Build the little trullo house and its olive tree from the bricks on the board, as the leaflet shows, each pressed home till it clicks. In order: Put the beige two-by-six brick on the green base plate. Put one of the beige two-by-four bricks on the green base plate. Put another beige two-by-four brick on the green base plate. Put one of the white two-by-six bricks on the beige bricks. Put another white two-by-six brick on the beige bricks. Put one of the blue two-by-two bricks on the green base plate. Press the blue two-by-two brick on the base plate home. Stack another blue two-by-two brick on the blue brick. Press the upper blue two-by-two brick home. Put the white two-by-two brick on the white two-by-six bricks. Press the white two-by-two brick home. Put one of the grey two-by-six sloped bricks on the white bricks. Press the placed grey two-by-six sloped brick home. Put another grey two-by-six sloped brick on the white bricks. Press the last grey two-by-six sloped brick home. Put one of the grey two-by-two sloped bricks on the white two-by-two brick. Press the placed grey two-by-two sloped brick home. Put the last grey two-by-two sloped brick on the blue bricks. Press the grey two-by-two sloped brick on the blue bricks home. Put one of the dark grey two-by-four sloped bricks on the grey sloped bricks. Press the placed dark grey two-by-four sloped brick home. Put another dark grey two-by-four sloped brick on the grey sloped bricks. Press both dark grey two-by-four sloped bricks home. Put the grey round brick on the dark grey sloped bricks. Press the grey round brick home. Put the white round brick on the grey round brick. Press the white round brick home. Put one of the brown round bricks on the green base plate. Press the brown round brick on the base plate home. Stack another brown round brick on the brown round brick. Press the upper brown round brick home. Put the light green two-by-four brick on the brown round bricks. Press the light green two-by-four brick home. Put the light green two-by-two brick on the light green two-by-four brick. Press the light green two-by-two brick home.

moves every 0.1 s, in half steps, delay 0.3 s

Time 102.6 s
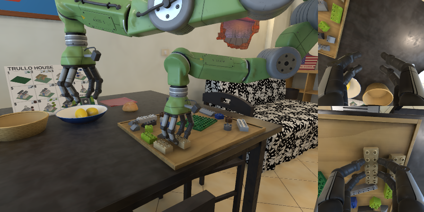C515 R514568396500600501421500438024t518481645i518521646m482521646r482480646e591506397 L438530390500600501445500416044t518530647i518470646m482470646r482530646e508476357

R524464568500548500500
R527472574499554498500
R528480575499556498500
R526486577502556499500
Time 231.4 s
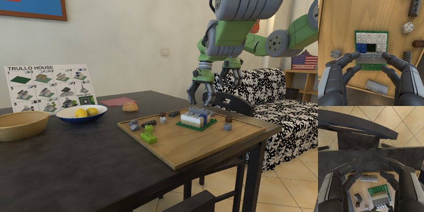C515 R595539499500600500554500416045t518469647i518531646m482530647r482470647e614490425 L544551450487598485424500565049t519532646i518467646m482467647r482533646e544488383

R431522460508508488500t500482500i500519500m500519500r500481500 L439464467503500497500t500502501i500498501m500497501r500503501
R419526455510508487500t500482500i500519500m500519500r500481500 L420470457503500497500
R418532453509508485500t500486500i500515500m500515500r500485500 L408480451503500497500i500495501m500494501
R425536458507506486500 L404488449505500496500
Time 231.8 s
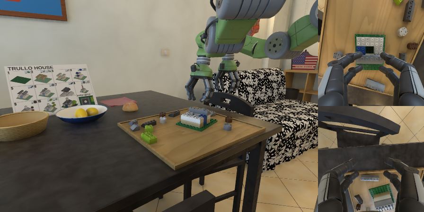C515 R587543495506600503551500414074t518454647i518545647m482545647r482455647e611493421 L539544448488598486424500566037t519527646i518474646m482474646r482526645e541486378

R442542467505506491500 L403494450505500496500
R460544476503504495500 L404496452503500497500
R479540486503502497500 L405498454503500497500
R492532494 L405500456503500497500
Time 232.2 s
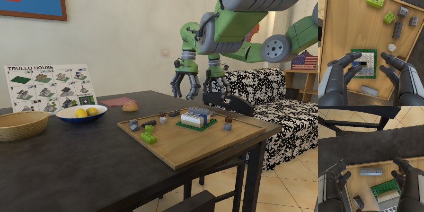C515 R571550486517598508546499411108t518438647i518562647m482562647r482438647e605496419 L520540438491599490424500566044t519530647i518470647m482470647r482530647e535487368

R499524496 L405500459503500497500
R500516497 L404500462505500496500
R500510500 L404500462506500498500
R502506499 L404500462504500499500
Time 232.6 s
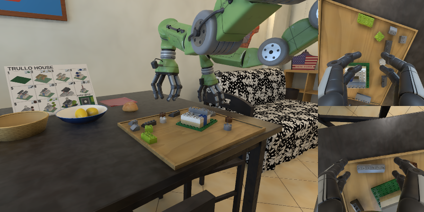C515 R567558484519598509545499411109t518438647i518562647m482562647r482438647e603497419 L502540430493599492424500566045t519530647i518470647m482469647r482530647e532488363

R502502499 L405498456503500497500
L407496447503500497500
R502500499 L416496445504500499500
L427496446504500499500
